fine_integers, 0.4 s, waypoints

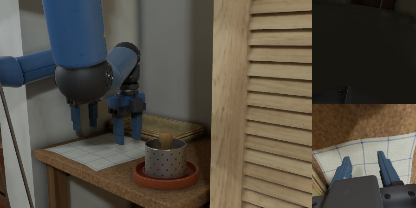R 441 -31 57, 0 0 -100, -99 15 0, 52. L 474 176 57, 0 1 -100, 99 -16 0, 51. Base. Camera -269 -640 330, 80 58 -19, 58 -81 -1
44093,-3090,5747,20435,-23860,73,5162,47372,17569,5726,-23869,-20412,-105,5121,0,0,0

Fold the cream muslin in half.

44221,-3234,1535,20430,-23877,-123,5162,47407,17519,3327,-23905,-20443,11,5121,-3,-11,-1
